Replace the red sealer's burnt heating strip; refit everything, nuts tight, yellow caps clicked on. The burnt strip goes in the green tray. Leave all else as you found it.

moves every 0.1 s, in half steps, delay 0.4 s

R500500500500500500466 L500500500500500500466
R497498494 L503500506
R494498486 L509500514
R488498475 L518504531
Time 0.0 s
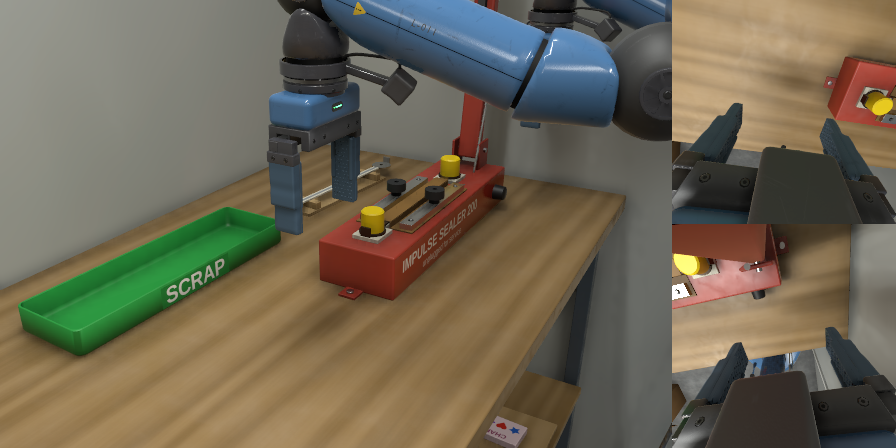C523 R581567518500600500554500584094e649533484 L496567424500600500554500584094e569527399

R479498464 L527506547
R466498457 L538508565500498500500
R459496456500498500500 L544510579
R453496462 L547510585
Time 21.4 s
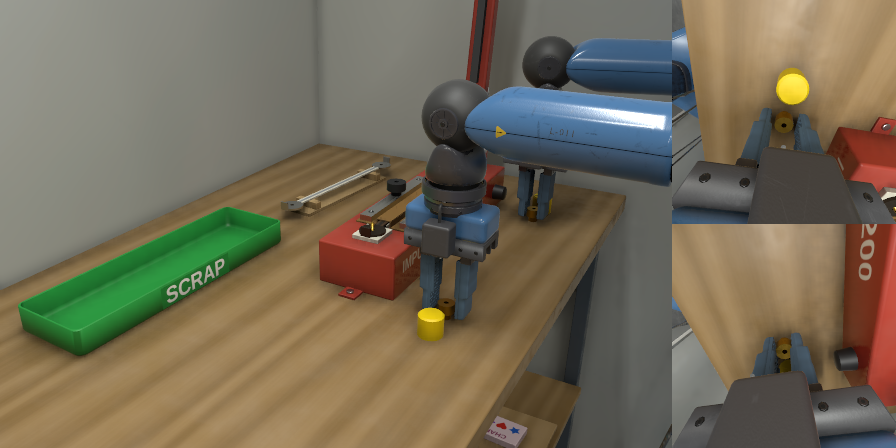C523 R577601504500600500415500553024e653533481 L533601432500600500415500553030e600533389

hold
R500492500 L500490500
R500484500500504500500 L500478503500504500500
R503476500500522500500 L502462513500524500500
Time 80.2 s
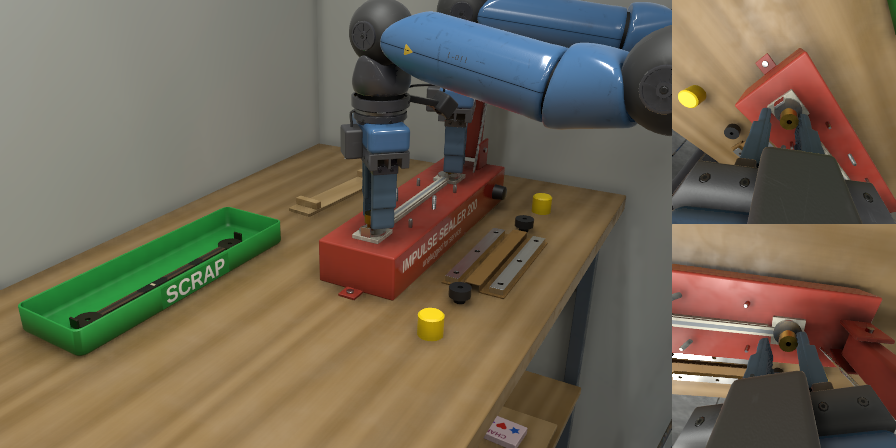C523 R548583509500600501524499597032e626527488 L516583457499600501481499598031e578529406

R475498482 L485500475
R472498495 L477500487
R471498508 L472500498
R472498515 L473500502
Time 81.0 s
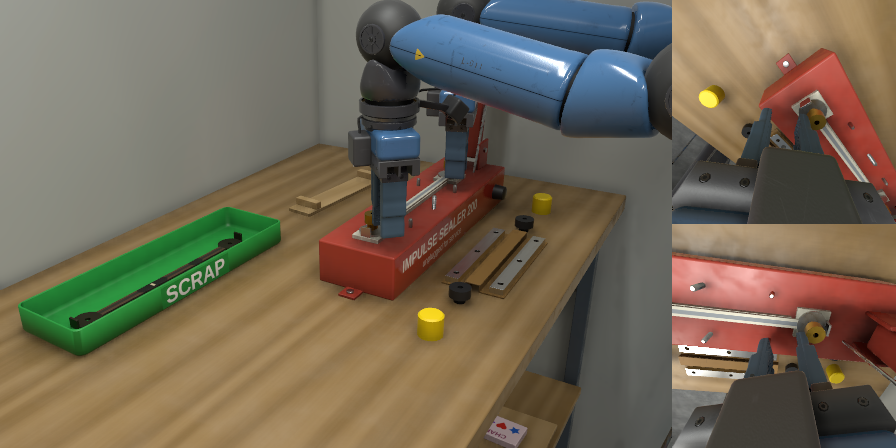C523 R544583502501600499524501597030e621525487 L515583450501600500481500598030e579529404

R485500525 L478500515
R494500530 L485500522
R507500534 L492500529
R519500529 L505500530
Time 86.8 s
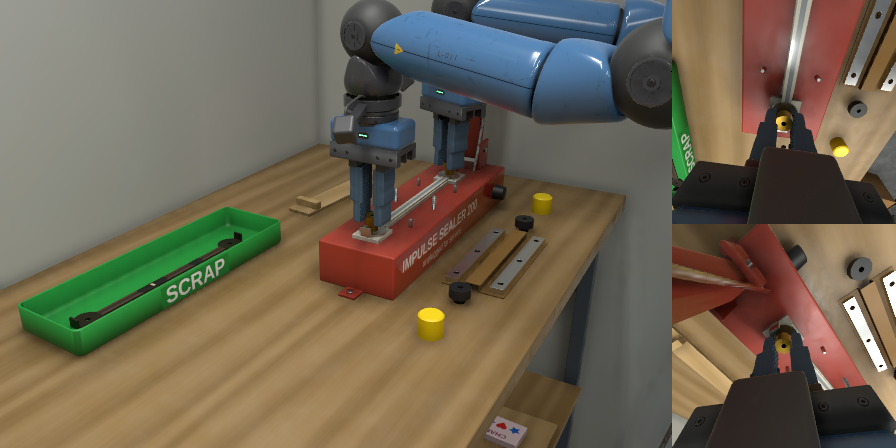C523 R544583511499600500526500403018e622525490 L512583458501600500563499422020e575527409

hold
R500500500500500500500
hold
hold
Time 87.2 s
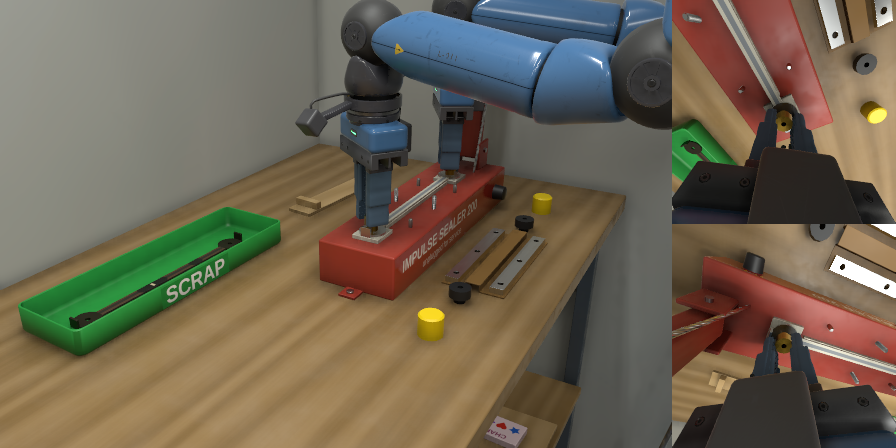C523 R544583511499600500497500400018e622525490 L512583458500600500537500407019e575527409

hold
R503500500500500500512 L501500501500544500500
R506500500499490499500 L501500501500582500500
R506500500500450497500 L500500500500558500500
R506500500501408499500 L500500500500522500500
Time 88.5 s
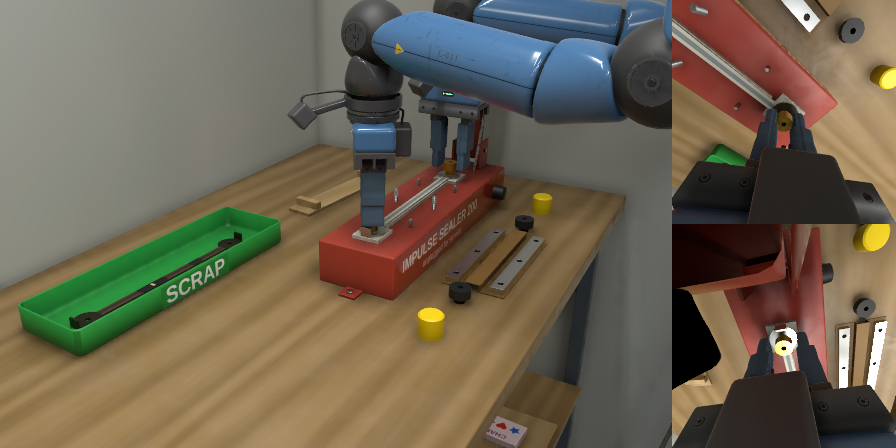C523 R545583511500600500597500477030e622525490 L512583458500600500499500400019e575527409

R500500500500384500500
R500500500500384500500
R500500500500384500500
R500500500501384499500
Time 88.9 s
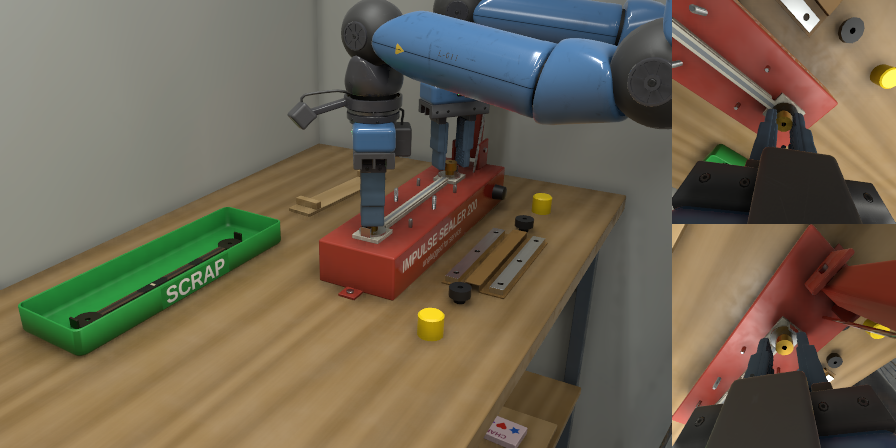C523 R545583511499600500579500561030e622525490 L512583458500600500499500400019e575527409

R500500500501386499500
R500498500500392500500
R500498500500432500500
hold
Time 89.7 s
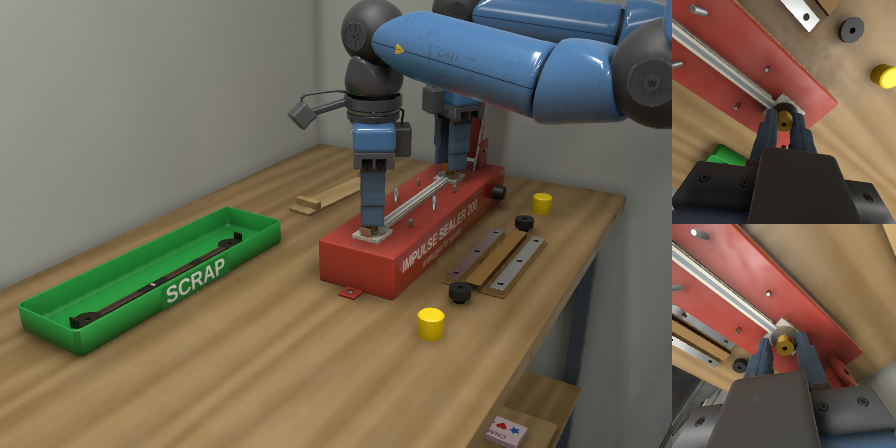C523 R545583511500600500463500593030e622525490 L512583458500600500498500400019e575527409

L500500500500580500500
L501500499500558500500
L501500499500522500500
hold
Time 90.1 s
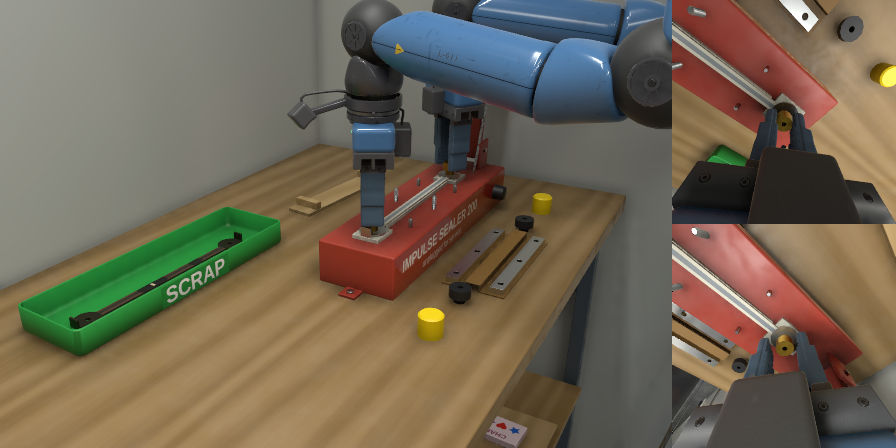C523 R545583511500600500463500593030e622525490 L512583458500600500485500401020e575527409

hold
R500500500500500500470
hold
hold
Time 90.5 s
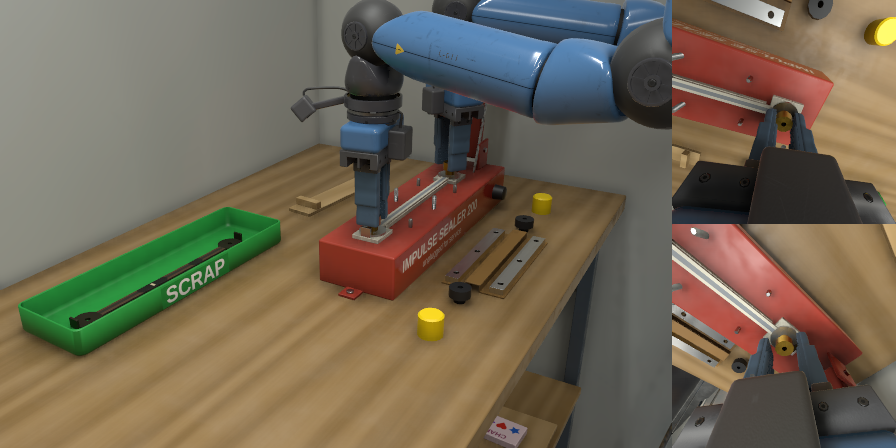C523 R545583511500600500464500593030e622525490 L512583458500600500459500409019e575527409

R500498500500508500500
R500498500500550500500
R500498500500592500500
R500498500500610500500
R500498500500616500500
R500498500500616500500
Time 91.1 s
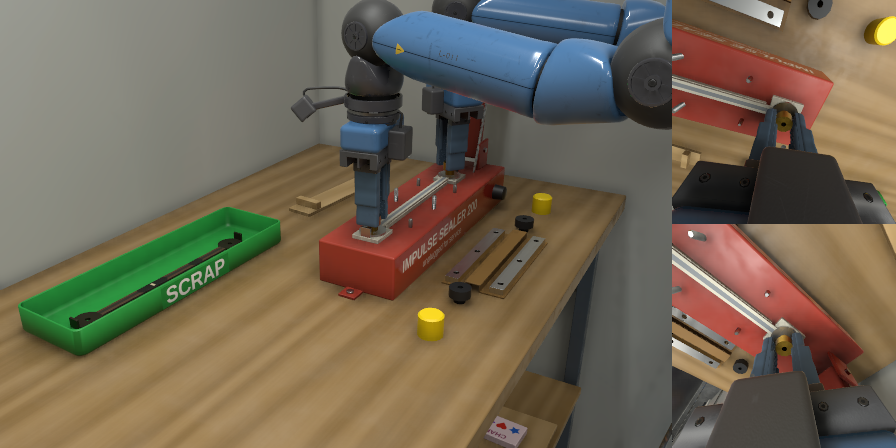C523 R545583511500600500489500599020e622525490 L512583458500600500459500409019e575527409

R500498500500616500500
R500498500501618501500
R501498499501616501500
R501498499500616500500
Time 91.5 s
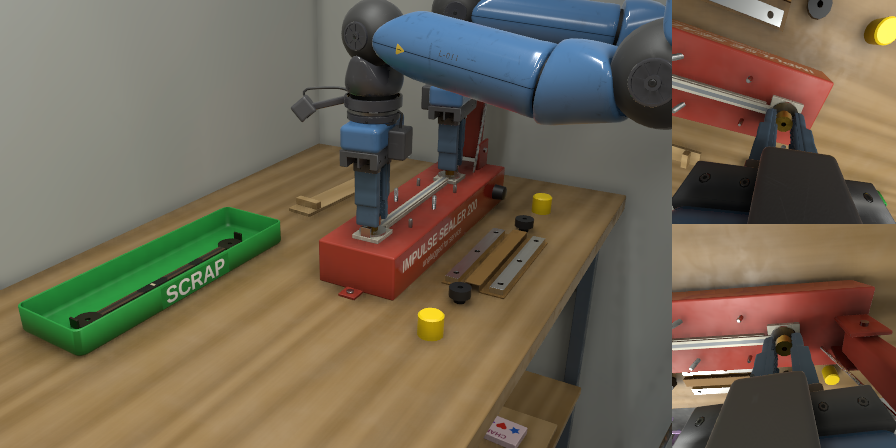C523 R545583511500600500569500572020e622525490 L512583458500600500459500409019e575527409

R500500500500470500500
hold
hold
hold
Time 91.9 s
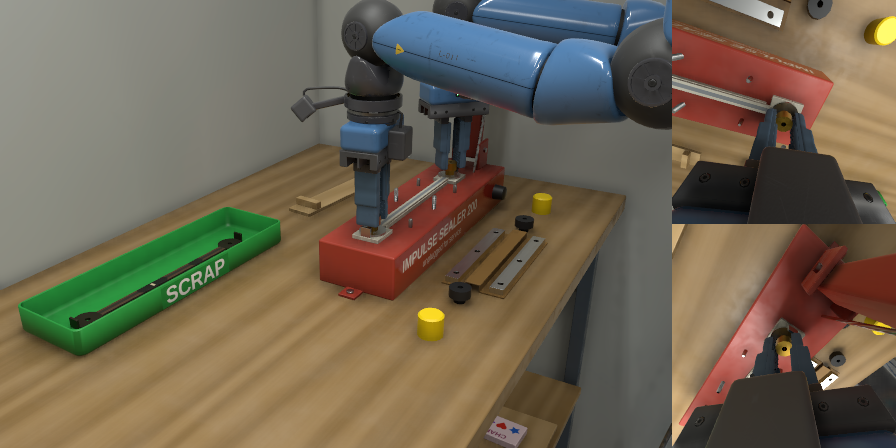C523 R545583511500600500600500505019e622525490 L512583458500600500459500409019e575527409

hold
R501500499500526500500
R501500499500554500500
R501500499499564499500
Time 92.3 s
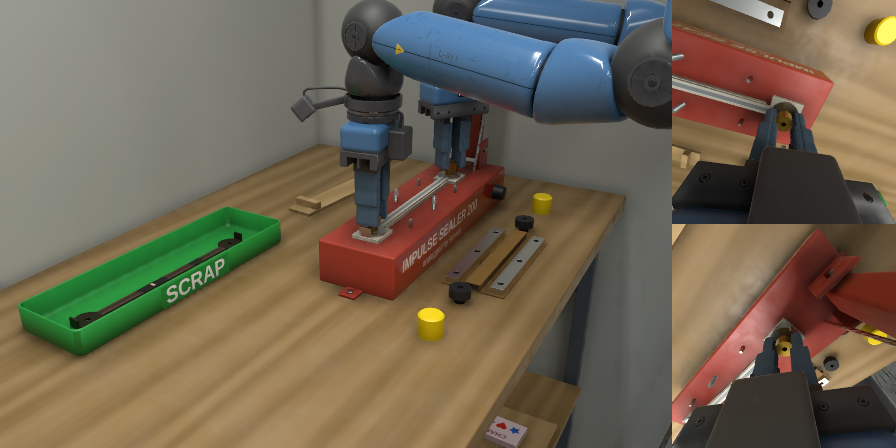C523 R545583511500600500593500537018e622525490 L512583458500600500459500409019e575527409

R501500499499562499500
R501500499500540500500
R500500500500516500500
hold
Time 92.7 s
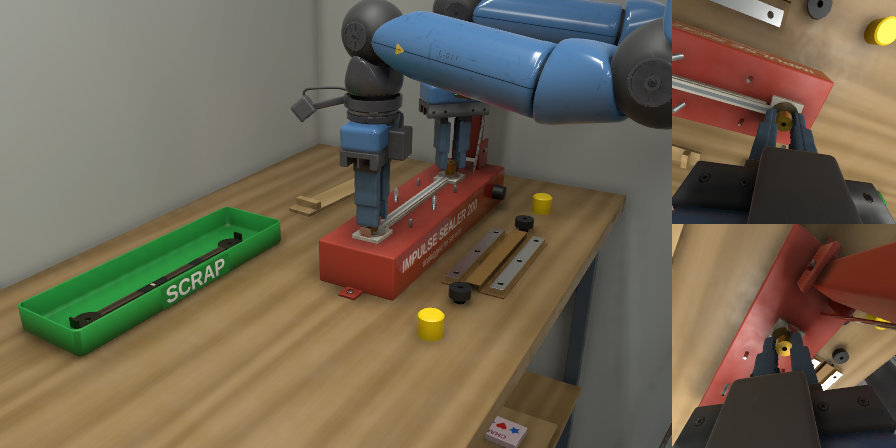C523 R545583511500600500600500502019e622525490 L512583458500600500459500409019e575527409

hold
R500500500500502500510 L500500500500500500510
hold
hold
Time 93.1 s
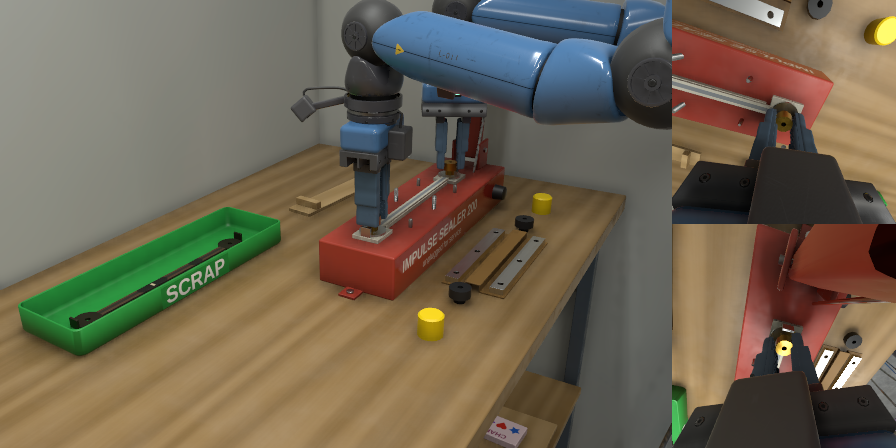C523 R545583511500600500600500491020e622525490 L512583458500600500459500409019e575527409

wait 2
L500498500
R501492499 L500496500
R501482499 L500492500
R503470500501502501500 L500486500
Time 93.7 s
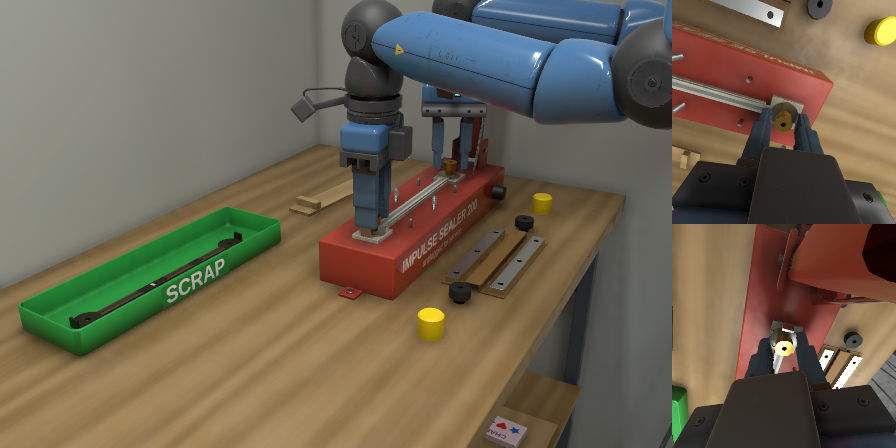C523 R545583511500600500599500490030e622525490 L512583458500600500459500409029e575527409

R507456501501504501500 L501480499
R513442501502508504513 L503476494500492500512
R523430502500510506500 L508476486500476500500
R533428503502512507500 L515480470500456500500
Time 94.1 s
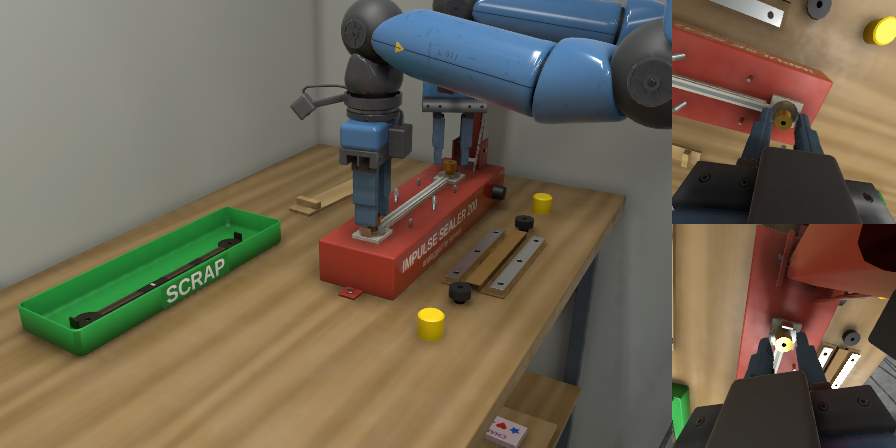C523 R545578511499600500599501489030e622525490 L512581458500600500459500409029e575527409

R538438503503512511500 L521486451500438500500
R542454501503512514500 L528496435500428500500
R544468503502514513500 L534512422500424500500
R545486504502514507500 L537530414500424500500
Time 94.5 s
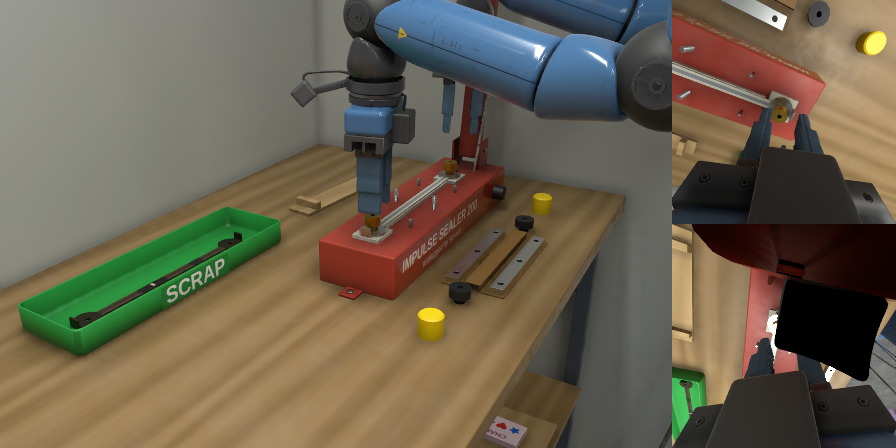C523 R551563512494600502598506481042e627527489 L514576453500600500483500401041e577528406

R545508504499512499500 L537548414499426499500
R547530503497512494500 L531554425499426499500
R547546503497514492500 L525550441500424500500
R548562504497514489500 L517538458500434500500
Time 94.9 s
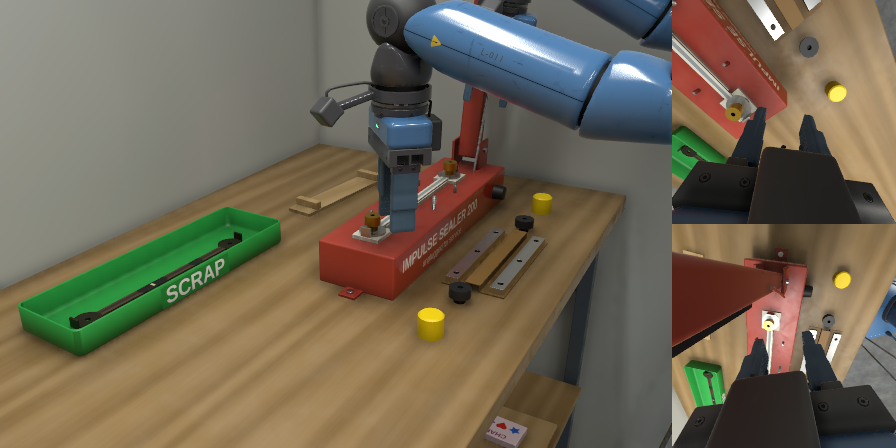C523 R559558512486599504595514472043e637530487 L520579438500600501533501406041e588532396

R548576504497512489500 L512524476500452500500
R548584501495512490500 L507512487499472501500
R545584501497512492500 L501504496497490500500
R540574501498512493500 L500500500499498499500
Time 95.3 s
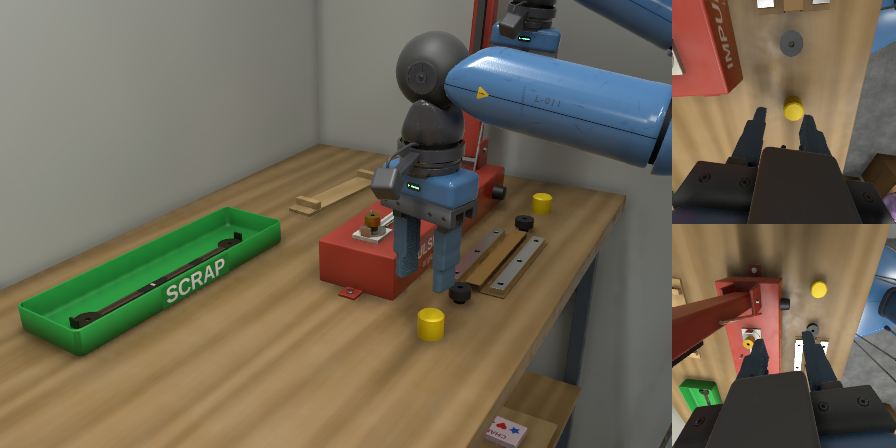C523 R571570513494600502592507462043e646532484 L526591424500600501580500440041e598533390

R531558502498514496500 L500500500
R523538502499512499500
R513522501500508500500
R507510498500504500500
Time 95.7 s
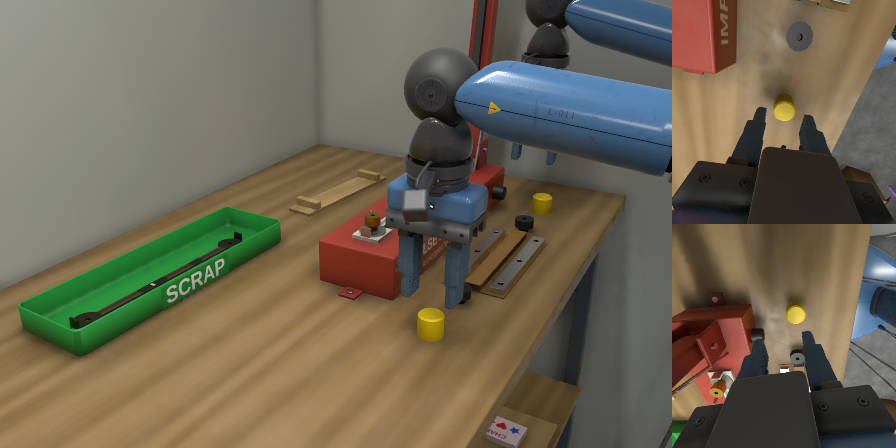C523 R581587513500600500588500453043e653533482 L527592423500600500585500447041e599533389

hold
R500500500
hold
hold
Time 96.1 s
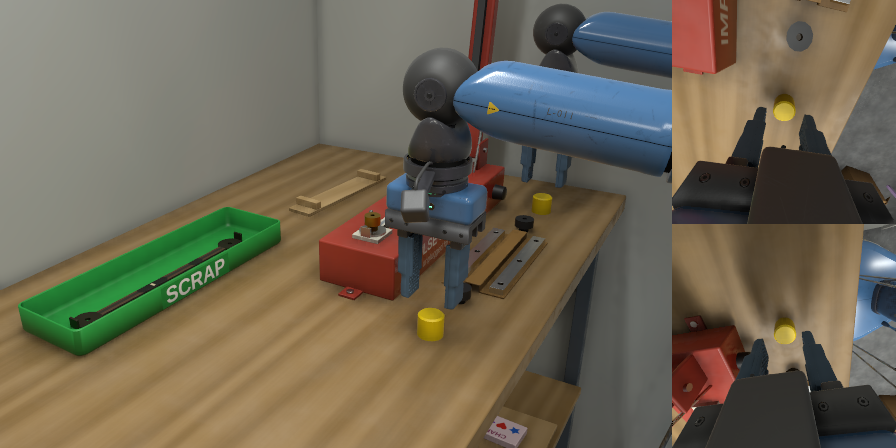C523 R583592513500600500585499448043e656533481 L527592423500600500585500447041e599533389

R500506500 L500506500
R500516500 L500516500
R500526500 L500526500
R500532500500502500500 L500532500
R500528500 L500528500
R500520500 L500518500
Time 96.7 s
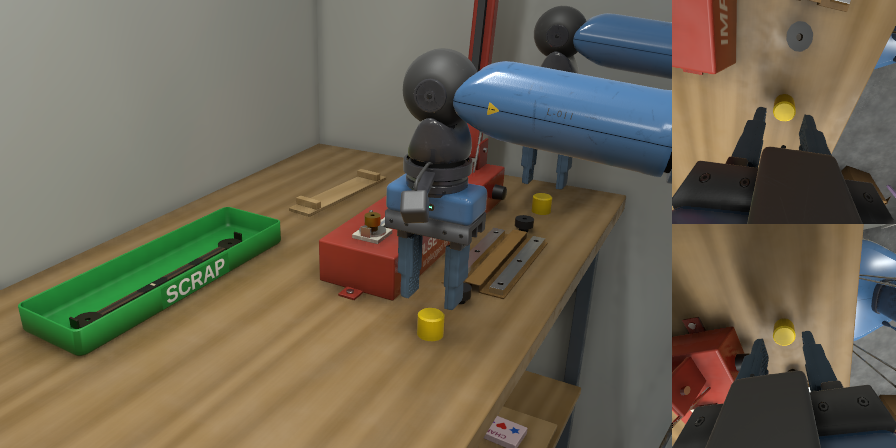C523 R583593513500600500585500448043e656533481 L527593423500600500585500447041e599533389

R500512500501500501500 L500510500
R500506500 L500506500
hold
hold
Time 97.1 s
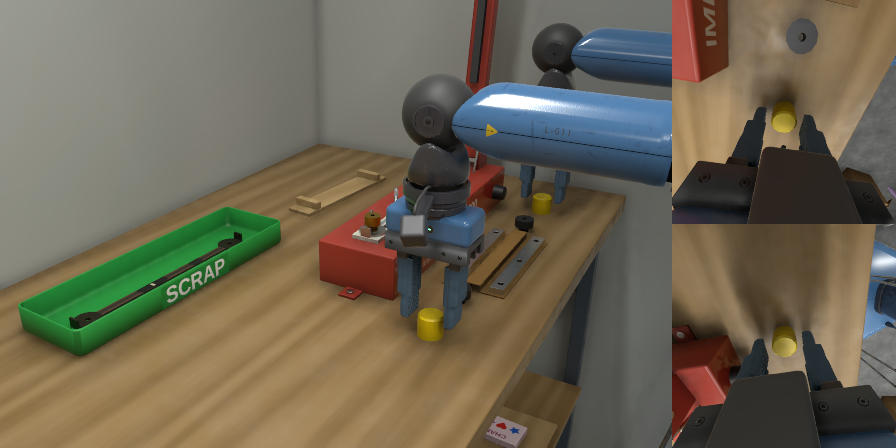C523 R583599514501600500585499447043e655533481 L527599423500600500585500447041e599533389

R500500500500500500460 L500500500501500501460
R500500500500500500460 L500500500501500501460
R500498500500500500460 L501498499500500500460
hold
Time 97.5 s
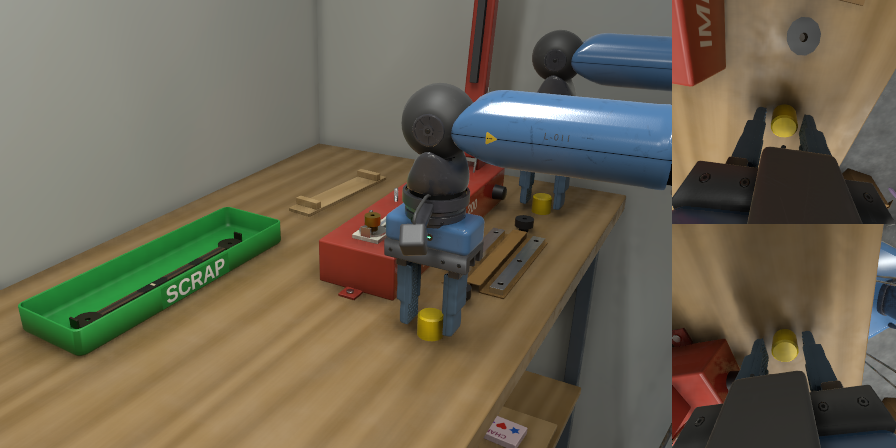C523 R583600514500600500585500447043e656533481 L527600423500600500585500447041e599533389

R500500500500500500470 L500500500500500500465
hold
hold
hold
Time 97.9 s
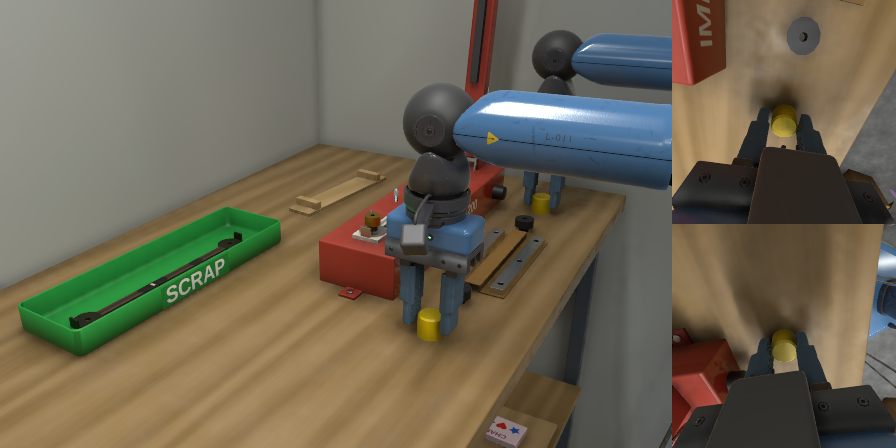C523 R583600514500600500585500447029e656533481 L527600423500600500585501447029e599533389

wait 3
R500488500 L499488507
R500472500 L495476514
R501456499 L490458526
R500442500 L486444536
R499428501500500503500 L479428546
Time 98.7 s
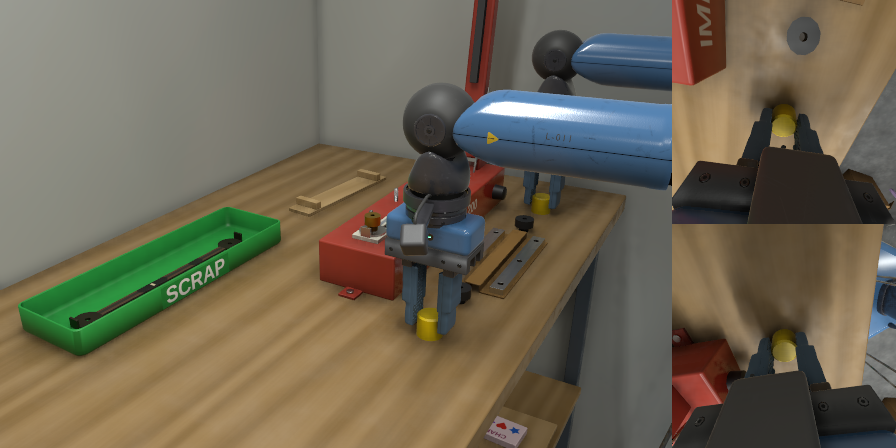C523 R583599514500600500585500447029e656533481 L527599423500600500585501447029e599533389

R497416500 L478422553
R487414499502500504500 L475428556
R473414500503500506500 L475440556
R458426499502500504500 L475458556
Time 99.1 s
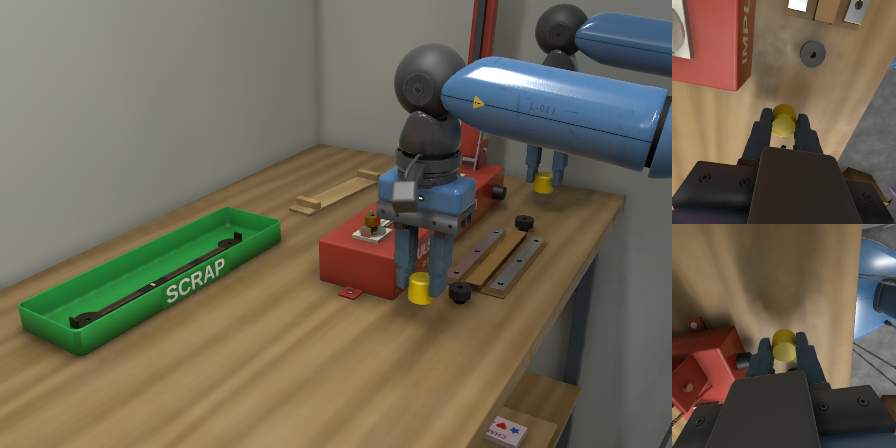C523 R583584514498600501585502447029e656533480 L523585432499600500585501447029e594533392

R438440496502500504500 L476474557
R419456496 L476488555
R409474495499500501500 L476498552
R408496493 L482510543
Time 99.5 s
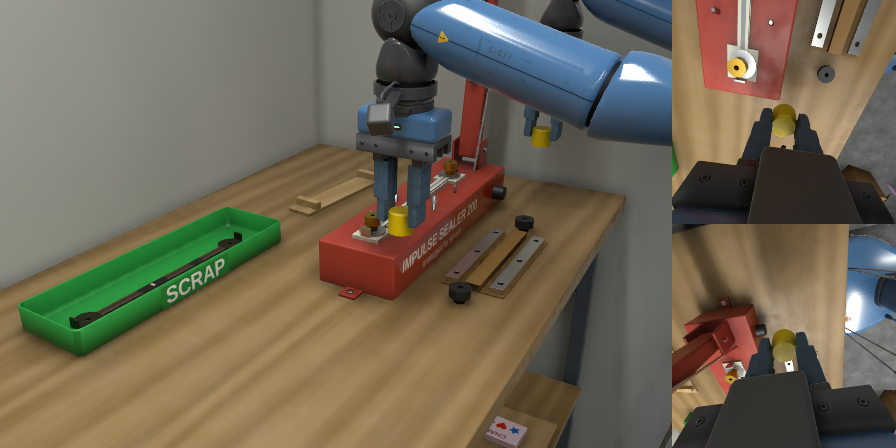C523 R578568513495600502585505447029e651533483 L518574443500600500585501447029e583531400

R413516493499500499500 L486518533
R429538494498500496500 L492520520
R447552495497500494500 L496514510
R466552496498500496500 L499508504
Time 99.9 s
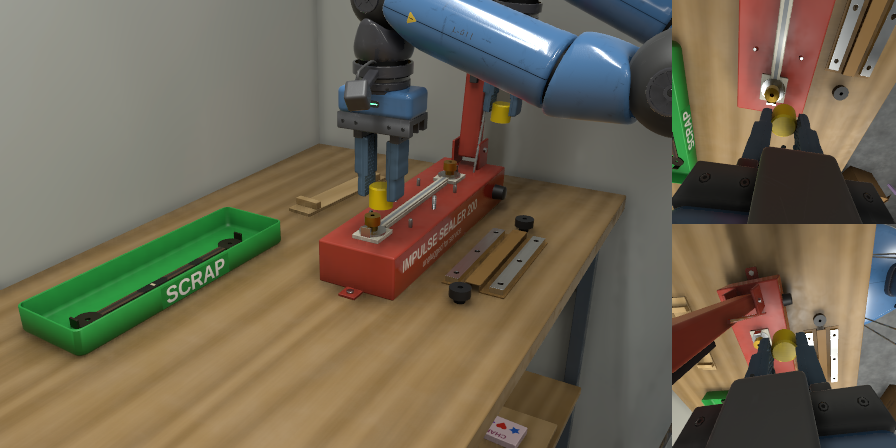C523 R556563512495600502585506447029e634529487 L513574456500600500585500447029e576528407

R482542499500500497500
R494530500
R500518500499500499500
R501508499
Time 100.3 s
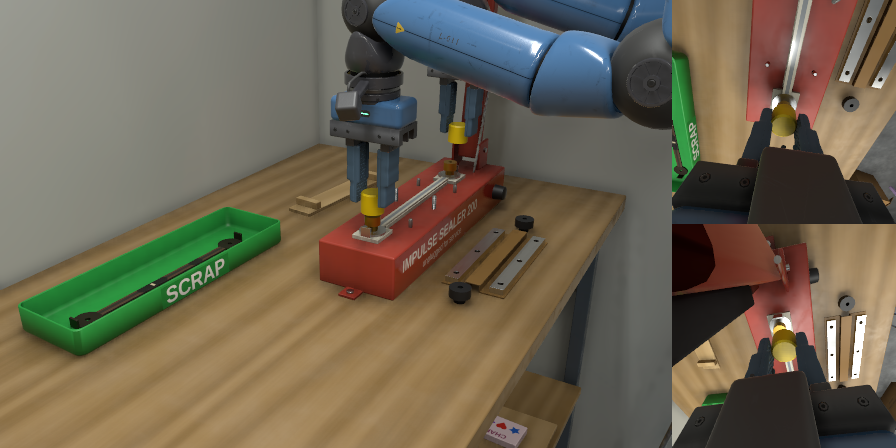C523 R545574511499600500585501447029e623525489 L512577458500600500585500447029e575527409

hold
hold
hold
R501504501 L500504500
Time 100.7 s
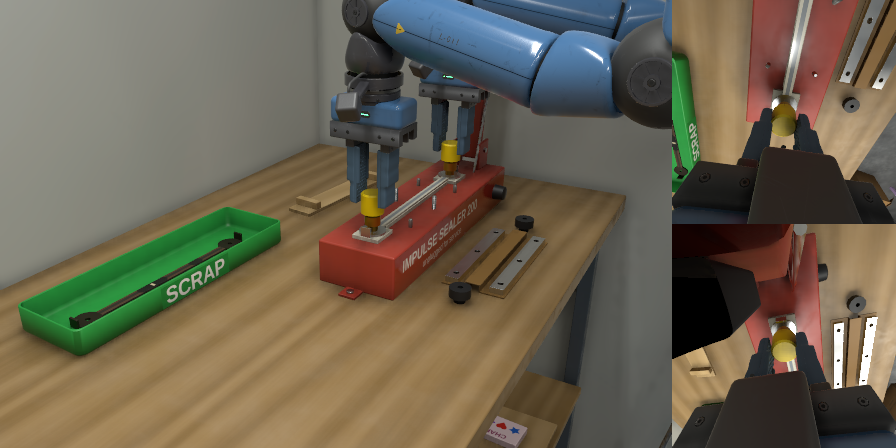C523 R545577511500600500585500447029e621525490 L512577458500600500585501447029e575527409

R501510501 L500508500
R501512501 L500510500
R500510500501500501500 L500512500
R501510499 L501512499
R501510499 L501510499
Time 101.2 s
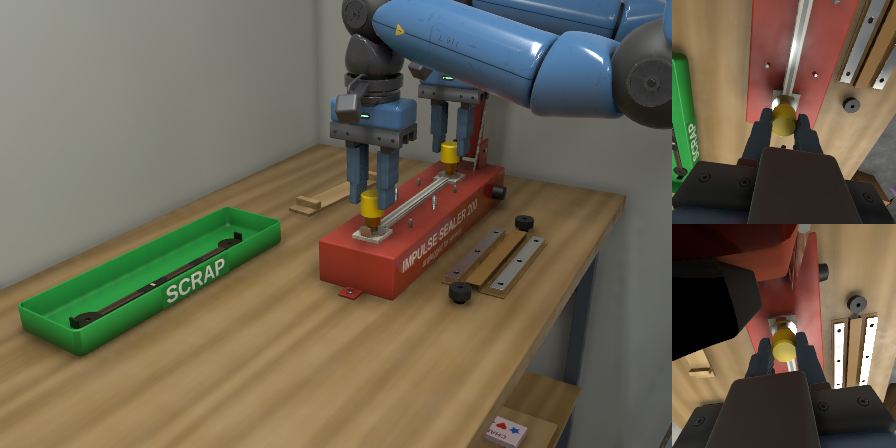C523 R545578511500600500585500447029e622525490 L512578458500600500585501447029e575527409

R500510500 L500510500
R500510500 L500510500
R500510500 L500510500
R500510500 L500510500
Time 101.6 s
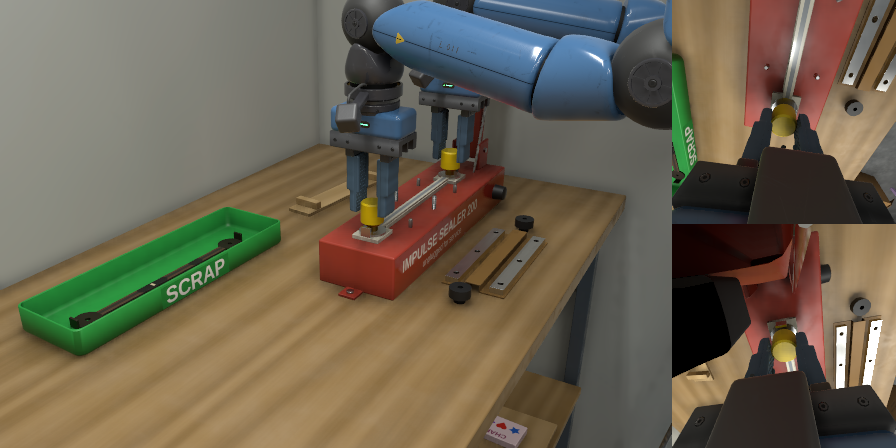C523 R545581511500600500585500447029e622525490 L512580458500600500585501447029e575527408

R500510500 L500510500
R500514500 L500512500
R500518500 L500518500
R500524500 L500522500
